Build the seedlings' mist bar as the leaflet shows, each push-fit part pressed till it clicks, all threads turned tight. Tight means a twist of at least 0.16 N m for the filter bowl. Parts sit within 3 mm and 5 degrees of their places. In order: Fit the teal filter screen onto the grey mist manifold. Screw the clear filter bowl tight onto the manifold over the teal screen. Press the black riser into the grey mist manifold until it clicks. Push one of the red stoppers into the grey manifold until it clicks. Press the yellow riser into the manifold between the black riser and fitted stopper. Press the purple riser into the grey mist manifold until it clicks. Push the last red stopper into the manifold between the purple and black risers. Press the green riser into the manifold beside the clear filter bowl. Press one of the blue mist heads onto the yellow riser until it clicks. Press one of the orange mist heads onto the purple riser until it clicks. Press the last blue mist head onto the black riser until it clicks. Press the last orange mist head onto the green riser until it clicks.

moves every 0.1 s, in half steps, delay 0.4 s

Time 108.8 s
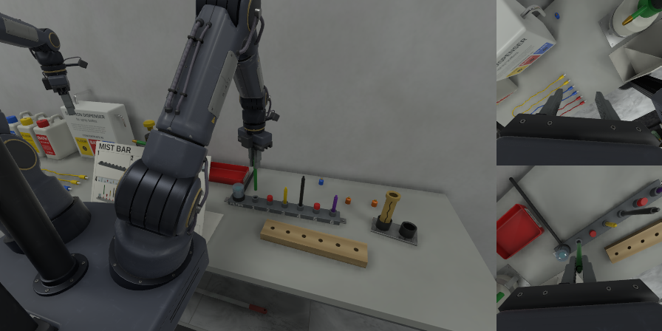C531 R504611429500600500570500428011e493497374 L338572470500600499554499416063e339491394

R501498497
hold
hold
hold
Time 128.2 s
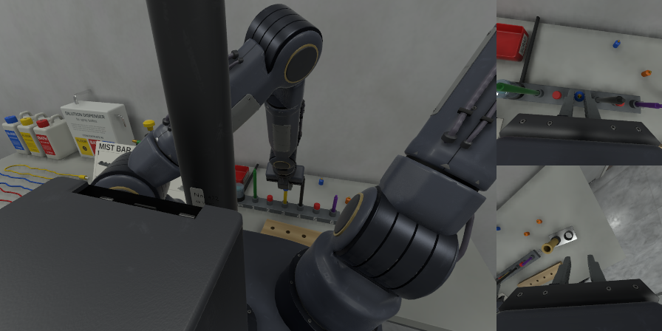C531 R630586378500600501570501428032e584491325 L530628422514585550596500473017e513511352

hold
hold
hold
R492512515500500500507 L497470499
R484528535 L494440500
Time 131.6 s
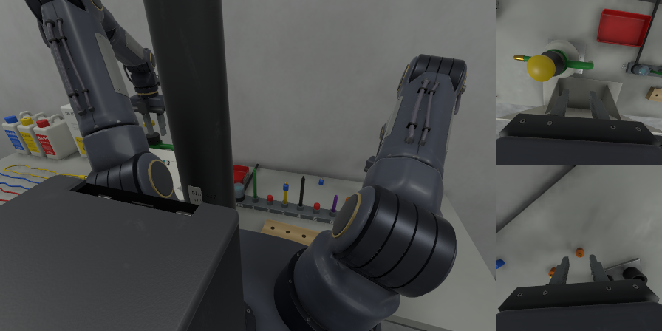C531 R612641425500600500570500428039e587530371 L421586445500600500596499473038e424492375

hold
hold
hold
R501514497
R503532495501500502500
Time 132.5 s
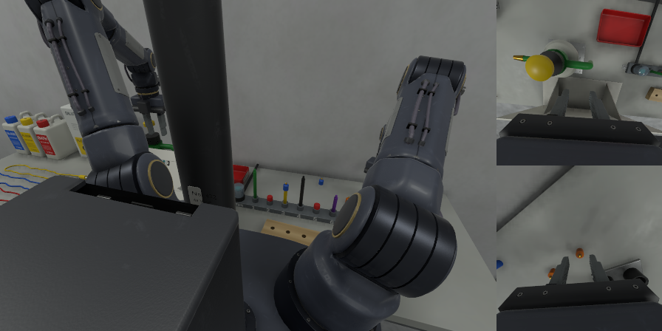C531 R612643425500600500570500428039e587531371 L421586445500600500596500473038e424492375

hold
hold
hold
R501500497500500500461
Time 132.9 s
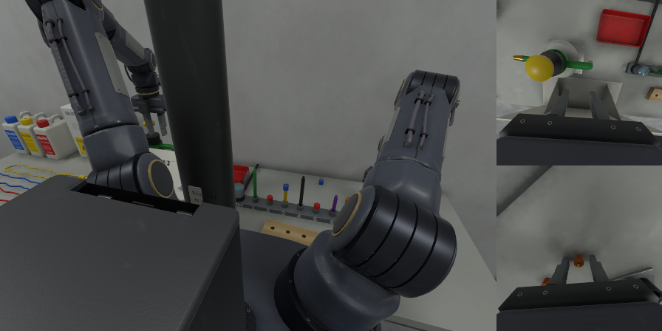C531 R613652424499600500570500428039e589538373 L421586445500600500596500473038e424492375

hold
R499498498
hold
hold
hold
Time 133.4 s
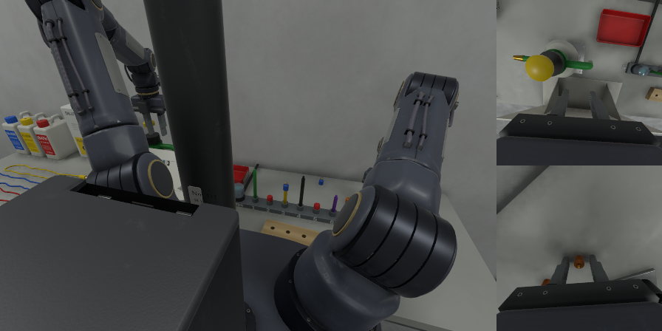C531 R613652424500600500570501428039e589539373 L421586445500600500596500473038e424492375

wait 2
R501482497
R499460498499500498500
R495434497499494498500
R485418492498488501500
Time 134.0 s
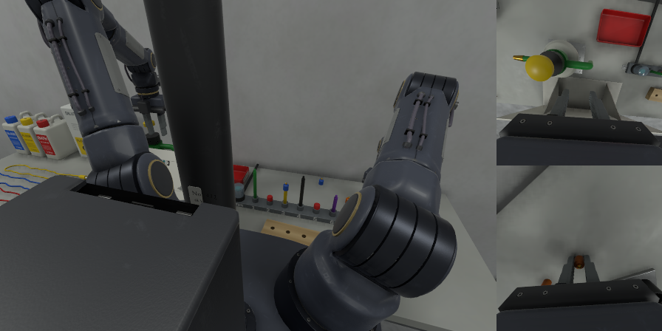C531 R612652424500600500570500428018e589539373 L421586445500600500596500473038e424492375

R461416483498482501500
R435428474500476500500
R417438469500472500500
R412446467500472500500
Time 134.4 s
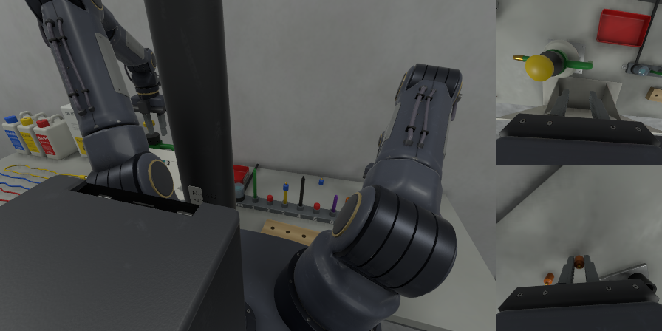C531 R612645424500600500571500429018e588533372 L421586445500600500596500473038e424492375

R411450465498472501500
R410450466498472501500
R409450464500472500500
R411456465501472502500
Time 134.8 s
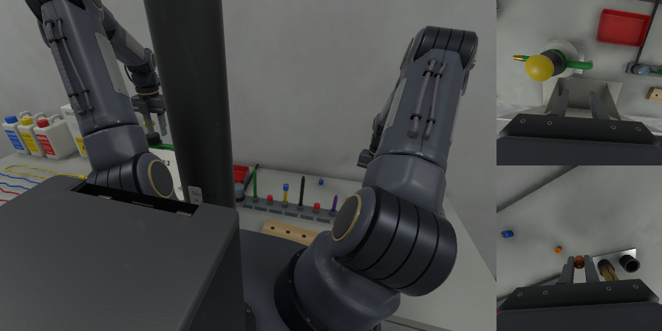C531 R600629420500600500581500442018e582517366 L421586445500600500596500473038e424492375

R426480471501476502500
R445508478498482501500
R469524487498490501500
R490524495
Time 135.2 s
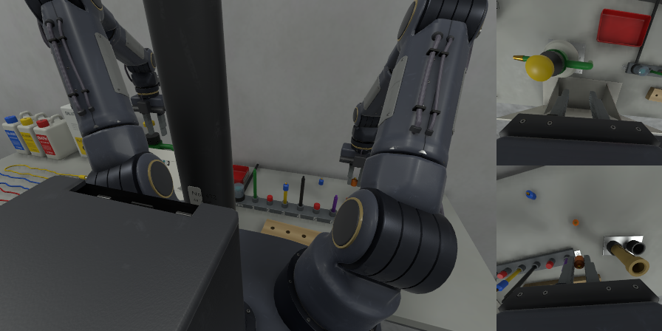C531 R581619413501600500591499460018e574504359 L421586445500600500596500473038e424492375

R499516496
R501510497 L501498497
hold
hold
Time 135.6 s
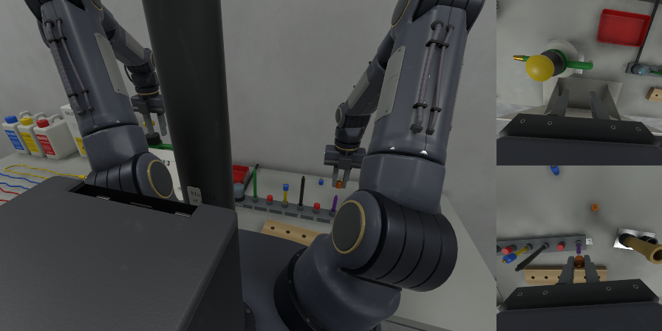C531 R569619409500600500596499473018e569501357 L421586445500600500596500473038e424492375

hold
hold
hold
R499508496502500499500
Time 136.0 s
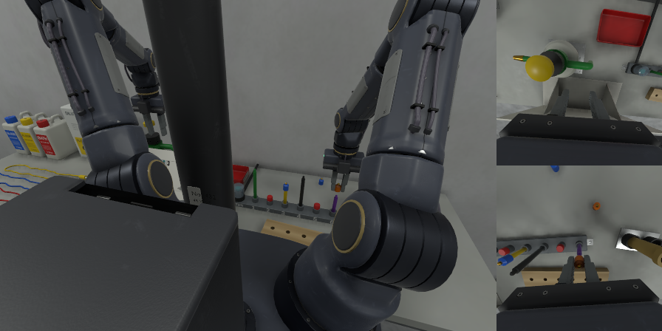C531 R569622408500600499596500472018e570502359 L421586445500600500596500473038e424492375

R499518496
R501522496
R501522497
R501524497
R500526500
R499530498
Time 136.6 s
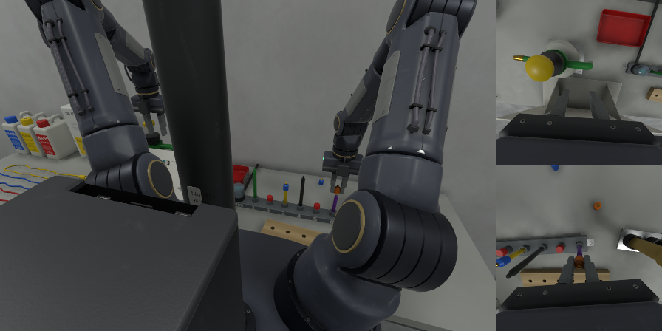C531 R569624408500600500596500472018e569503360 L421586445500600500596500473038e424492375

R499534496
R501528496
hold
hold
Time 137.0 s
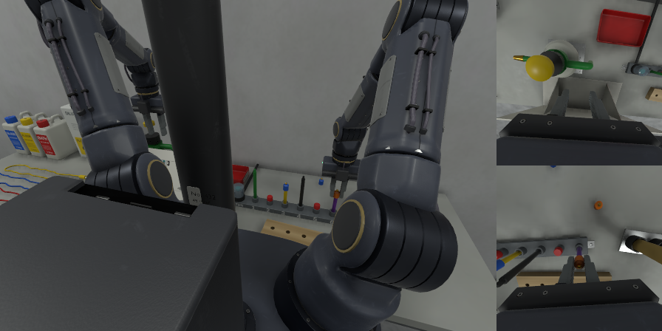C531 R569628408500600500596500472018e570505362 L421586445500600500596500473038e424492375

hold
R499508496
R499498496
R499496496
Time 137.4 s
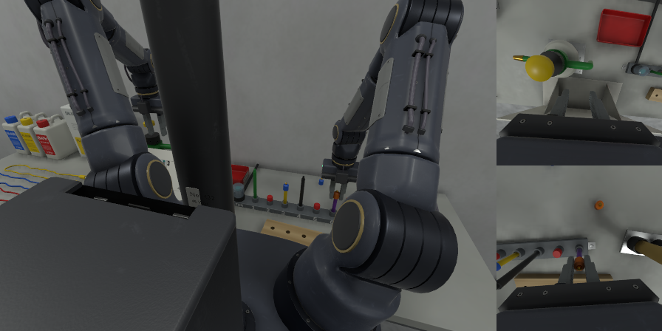C531 R569630408501600501596500472019e570507364 L421586445500600500596500473038e424492375

hold
R499496498
hold
R499496498500500500521
hold
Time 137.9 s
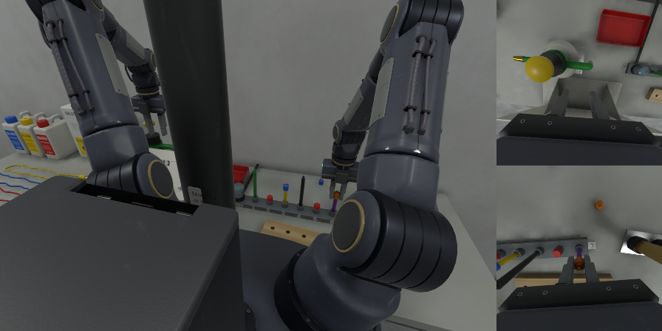C531 R569630408500600500596500472018e569507363 L421586446500600500596500473038e424492375

R499498498
hold
hold
R501500497
hold
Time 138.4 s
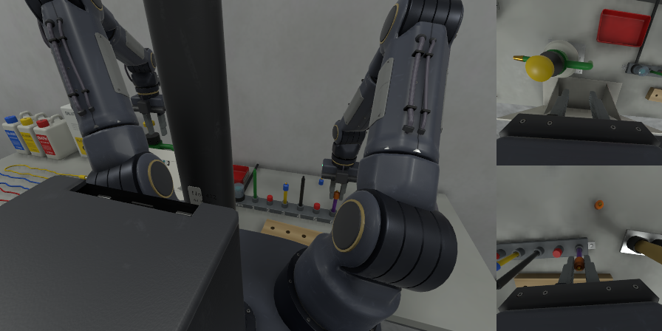C531 R569630408501600500596500472019e569507363 L421586445500600500596500473038e424492375

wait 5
R501500497
hold
hold
R501498497
R501494497
R501470497503500501500
R501444502
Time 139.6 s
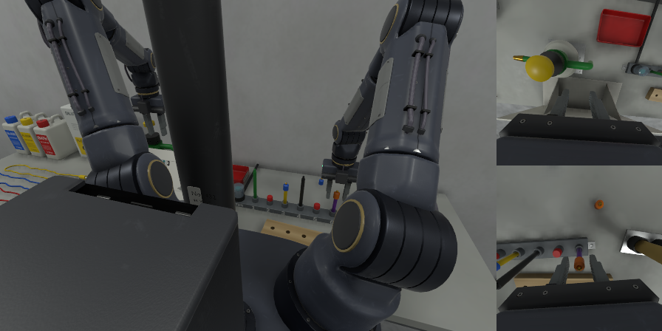C531 R569630408501600500596500472039e569507363 L421586445500600500596500473038e424492375

R501434523506500498500
R502442547511500496500
R506476573517500495500
R508508594522498495500
R509528602523498493500
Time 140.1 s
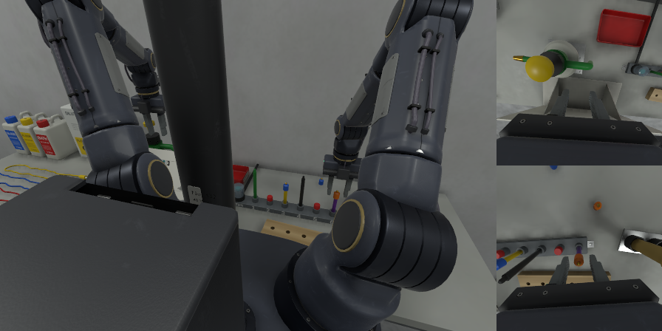C531 R569626408500600501596500472039e570503360 L421586446500600500596500473038e424492375

R508530600523500493500
R506530601523500493500
R508530600523500495500
R510532598523500495500
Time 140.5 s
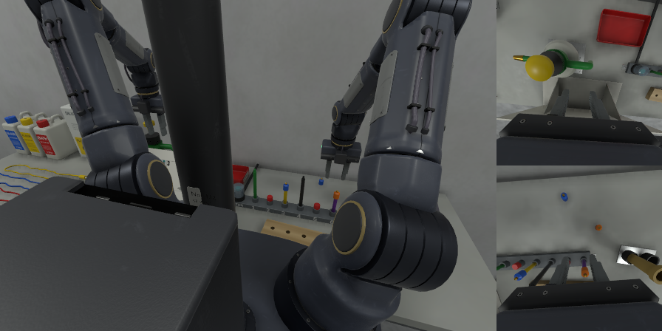C531 R570619423503599512596500473039e568504361 L421586445500600500596500473038e424492375

R508538594522500495500
R508546571517500495500
R506554544511500496500
R502544518
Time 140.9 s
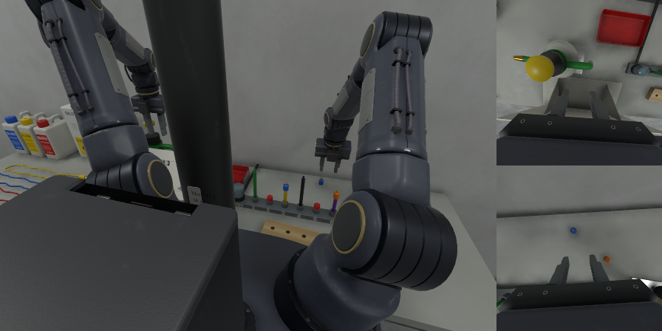C531 R572625445508596528596500473039e565514372 L421586445500600500596500473038e424492375

R502530506504500499500
R502516499
R501508497
hold
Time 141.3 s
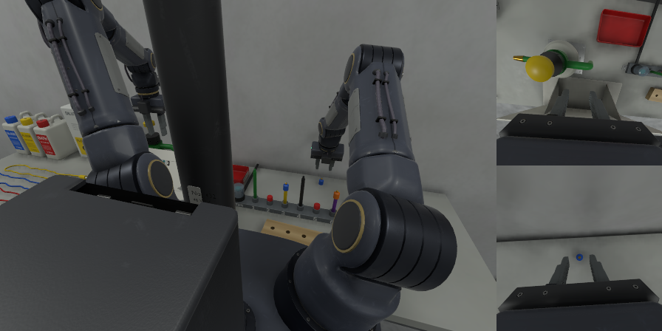C531 R573635460511592538596500473039e562527380 L421586446500600500596500473038e424492375

hold
hold
R499514496
R501532496499500503500
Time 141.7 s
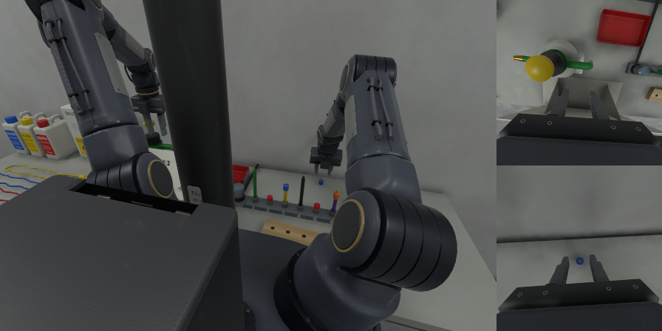C531 R573639461511591540596500473039e562531382 L421586445500600500596500473038e424492375

R501548496
R501548497
R501538497
R501522497
R501508497
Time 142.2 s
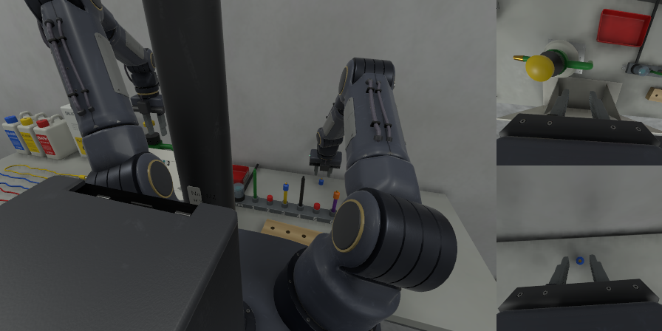C531 R573642461511591540596500473039e562533383 L421586445500600500596500473038e424492375

R499502498
hold
R499498498500500500461
hold
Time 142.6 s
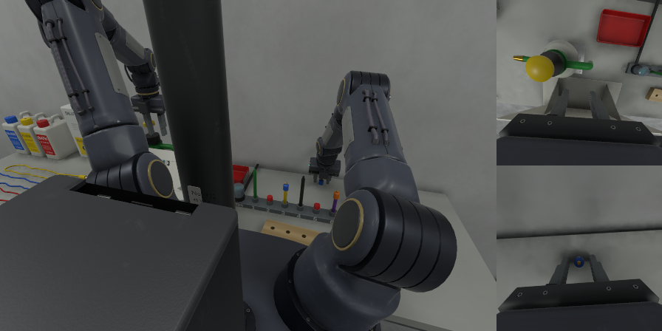C531 R573651461510591539596501473039e562539385 L421586445500600500596500473038e424492375

hold
hold
hold
hold
hold
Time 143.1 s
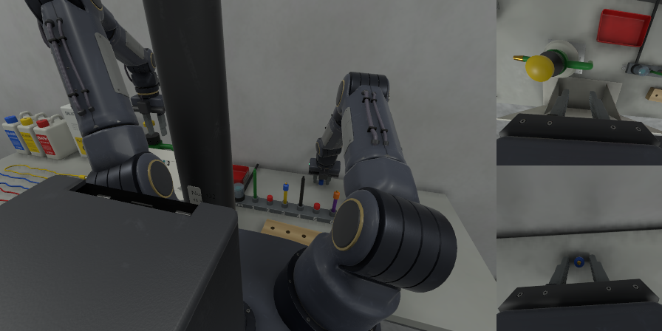C531 R573651461510592539596501473039e562540385 L421586445500600500596500473038e424492375

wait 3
R501482497
R501460497
R498432494
R491414486499500498500
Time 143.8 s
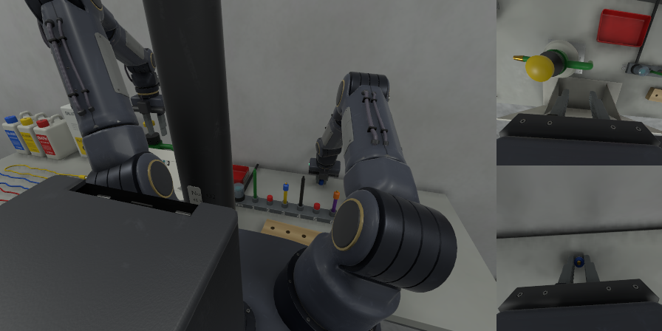C531 R573651461510592539596500473018e562539385 L421586445500600500596500473038e424492375

R479410467
R464418444
R456428432
R450432428
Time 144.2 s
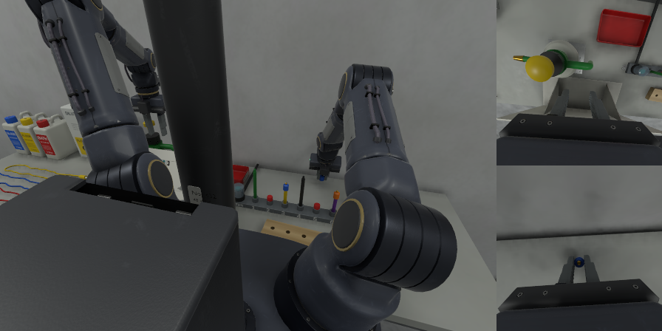C531 R573644461510591539596501473018e562534383 L421586445500600500596500473038e424492375

R451436425
R451436423
R451436425
R449436426
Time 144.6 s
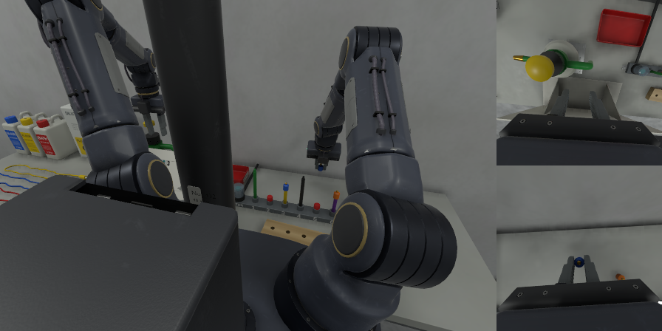C531 R566627451511591539596500473018e556515374 L421586445500600500596500473038e424492375

R449438426
R452442427
R459468437
R467496449
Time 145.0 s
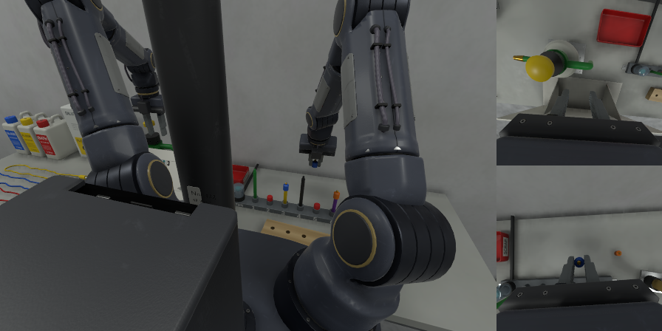C531 R556613435511591539596500473018e547500361 L421586445500600500596500473038e424492375

R482518470
R494522489
R501518497
R501510497
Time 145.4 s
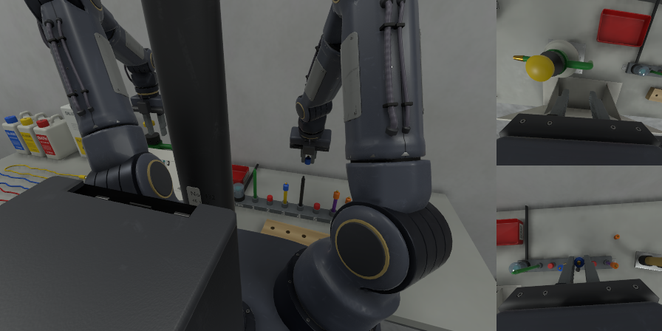C531 R547602423511591539596500473018e541489347 L421586445500600500596500473038e424492375

hold
hold
hold
R501508496501500502500
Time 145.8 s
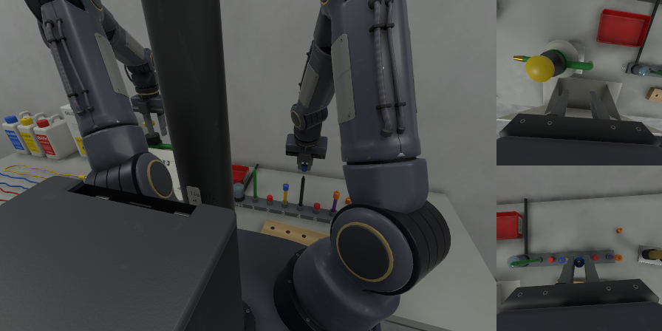C531 R543606418511591539596499473018e537490347 L421586446500600500596500473038e424492375

R501518496
R501524496
R501524496
R501524496
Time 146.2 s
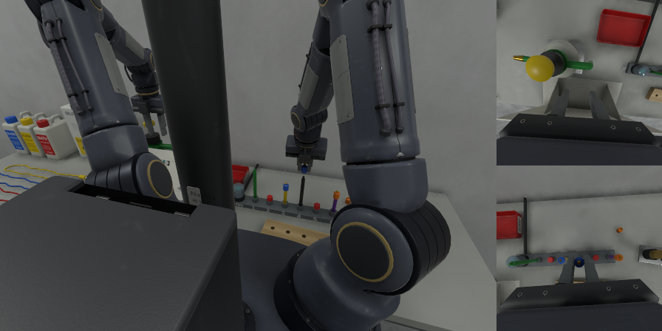C531 R543607417511591539596500473018e537490348 L421586445500600500596500473038e424492375

R501524497
R501530497
R501534496
R500530494
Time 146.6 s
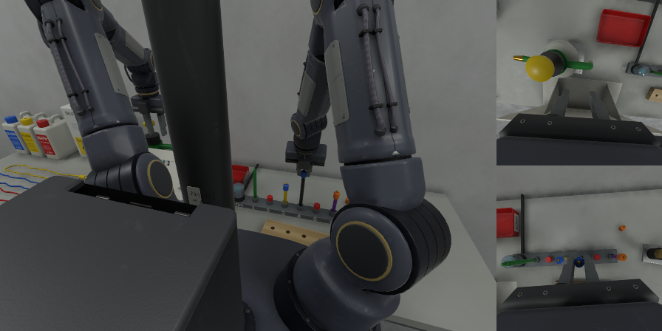C531 R543612417511591539596500473018e535492351 L421586445500600500596500473038e424492375

hold
hold
hold
R501508496
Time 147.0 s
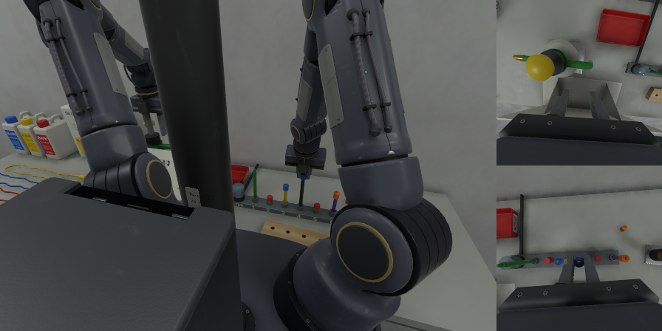C531 R543614417511591541596500473019e533494353 L421586445500600500596500473038e424492375

R501498497
R501496497
hold
hold
hold
